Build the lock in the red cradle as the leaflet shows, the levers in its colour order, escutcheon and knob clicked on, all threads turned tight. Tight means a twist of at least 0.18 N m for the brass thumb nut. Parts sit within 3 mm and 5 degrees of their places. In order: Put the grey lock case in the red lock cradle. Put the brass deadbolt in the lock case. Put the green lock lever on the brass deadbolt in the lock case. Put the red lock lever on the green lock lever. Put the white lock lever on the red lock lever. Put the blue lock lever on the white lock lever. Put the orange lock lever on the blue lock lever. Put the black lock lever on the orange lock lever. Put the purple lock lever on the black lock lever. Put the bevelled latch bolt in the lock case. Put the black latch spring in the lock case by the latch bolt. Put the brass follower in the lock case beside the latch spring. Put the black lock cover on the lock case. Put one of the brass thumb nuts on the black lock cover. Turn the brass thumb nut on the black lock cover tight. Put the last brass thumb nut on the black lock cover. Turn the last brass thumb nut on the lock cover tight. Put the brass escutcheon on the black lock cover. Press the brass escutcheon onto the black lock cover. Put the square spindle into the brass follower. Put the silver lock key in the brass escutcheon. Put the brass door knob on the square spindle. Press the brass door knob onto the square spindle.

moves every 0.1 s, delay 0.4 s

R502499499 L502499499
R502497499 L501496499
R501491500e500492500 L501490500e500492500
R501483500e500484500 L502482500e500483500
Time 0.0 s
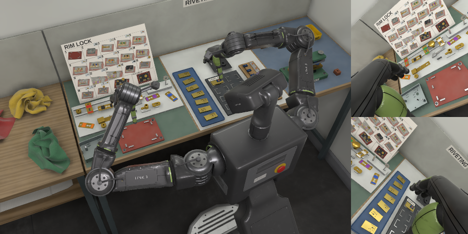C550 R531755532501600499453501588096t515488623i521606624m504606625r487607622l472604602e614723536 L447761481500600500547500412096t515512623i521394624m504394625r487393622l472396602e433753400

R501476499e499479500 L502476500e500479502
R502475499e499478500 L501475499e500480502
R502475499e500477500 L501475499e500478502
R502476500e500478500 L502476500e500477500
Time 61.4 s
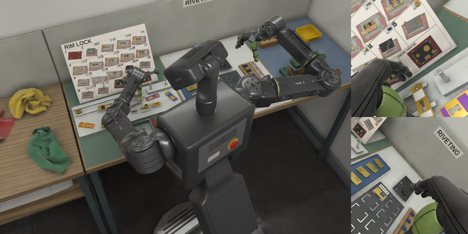C550 R572766570500600500440500580096t515488623i521606624m504606625r487607622l472604602e634743497 L443824571498600502538502407080t515500625i524406625m506406625r490459566l479461559e435768473

L503511499e505499503
L501510498e505500503
L500508498e504499502
L497504498e501497502
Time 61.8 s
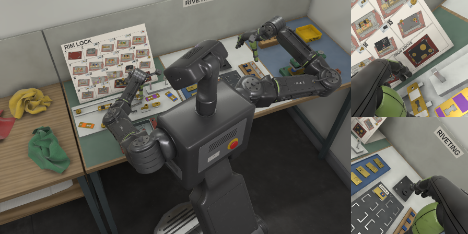C550 R572766570500600500440500580096t515488623i521606624m504606625r487607622l472604602e634743497 L444828571499600501538502408080t515500625i524406625m506406625r490459566l479461559e436768474

L496501498t500495500i500507500m500506500e498496501
L496501497500501500500t500489500i500513500m500512500
Li500513500m500512500
Lt498492500i500501500m500506500
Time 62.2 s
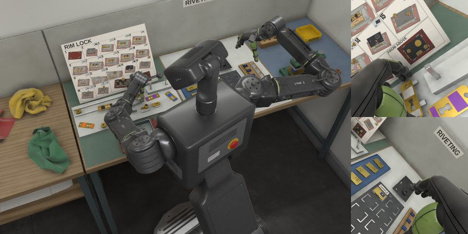C550 R572766570500600500440500580096t515488623i521606624m504606625r487607622l472604602e634742497 L444831571499600501538502408080t515501625i524406625m506406625r490459566l479461559e437768474

Lt499493501i499502500m500501500r500500499
Lt499485501i499505500m500503500r500500497l500499498
Lt500480500i499509500m500505499l501500497
Lm500506499r500500497
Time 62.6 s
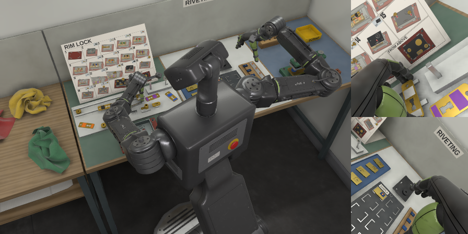C550 R572766570500600500440500580096t515488623i521606624m504606625r487607622l472604602e634743497 L444831571499600501537502407071t517500624i524414625m506414625r490459566l479461559e436767474

Lt499480500i499509500m500508499r500500497l501500497
Li499510500
L498500499r500500497l500500498
L498497499r500500497l500500498
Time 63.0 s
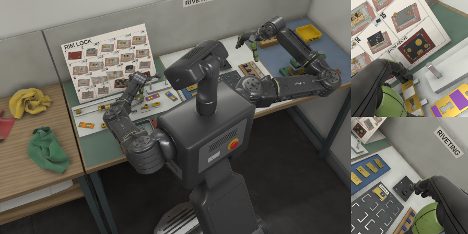C550 R572766570500600500440500580096t515488623i521606624m504606625r487607622l472604602e634743497 L444831571499600501537501407070t517499625i524414625m506414625r490460563l479461557e436767474

L498494499e498495501
L499491499r500499497l500499498e496492502
L500491498500499500500e497492502
L501490498t502480500e498494502
R500498498 L501490498r499499499l500499499e498496501
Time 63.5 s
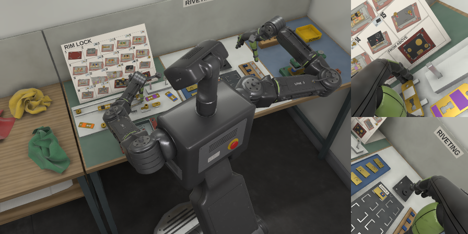C550 R572766570500600500440500580096t515488623i521606624m504606625r487607622l472604602e634743497 L443831571499600501538501407069t515498625i523415626m506414625r491460559l479461554e435766474

Le500498500
hold
Lr500499499l500499499
hold
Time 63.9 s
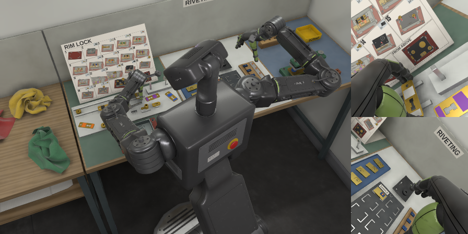C550 R572766570500600500440500580096t515488623i521606624m504606625r487607622l472604602e634743497 L443828571499600501538501408069t515498625i523414626m506414625r491459557l479460552e433764474

L500496499
L500487499
L500479495500502500500
L501482478500512500500
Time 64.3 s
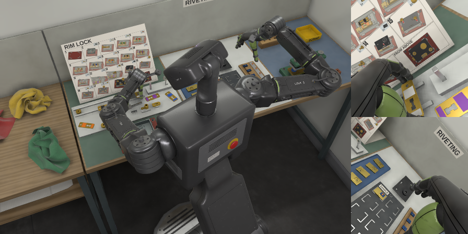C550 R572766570500600500440500580096t515488623i521606624m504606625r487607622l472604602e634743497 L443827571499600501538501408069t516498625i523414626m506414625r490458557l478459551e433763474

L502489460500522500500
L501494451500528500500e454498462
L502497450500532499500e460495463
L504499452499533499500e468494465
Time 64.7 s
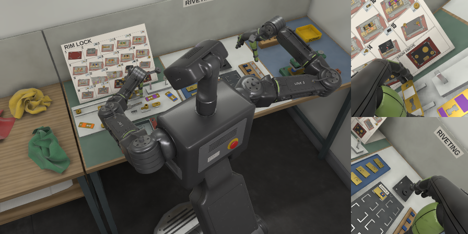C550 R572766570500600500440500580096t515488623i521606624m504606625r487607622l472604602e634743497 L444821570499600501535501406069t516498625i523414626m506414625r490457556l478458551e427762471

L504500454499533499500e474493469
L504500456499532499500
L503499456500532500500
L503499456500533500500
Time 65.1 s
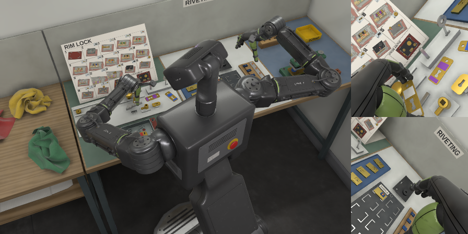C550 R572766570500600500440500580096t515488623i521606624m504606625r487607622l472604602e634743497 L445819552499600502499502400069t516498625i523414626m506414625r490457556l478458551e412761458

L502499454499533499500
L503499452499532499500
L503500452500531500500
L503504456500527500500
